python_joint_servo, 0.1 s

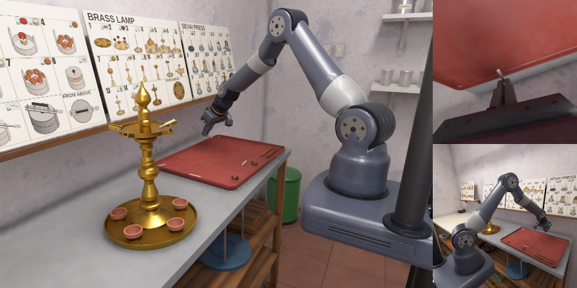R joints 19 52 74 17 23 -26, 677 -191 77, 54 -7 -84, 12 99 -1, 4. Torso joints 480. Base. Camera 1 829 427, 49 -81 -31, -85 -52 0
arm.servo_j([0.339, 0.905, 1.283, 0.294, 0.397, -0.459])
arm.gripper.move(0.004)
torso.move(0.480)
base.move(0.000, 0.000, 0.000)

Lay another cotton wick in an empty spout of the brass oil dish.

arm.servo_j([0.301, 0.814, 1.339, 0.458, 0.528, -0.796])
arm.gripper.move(0.000)
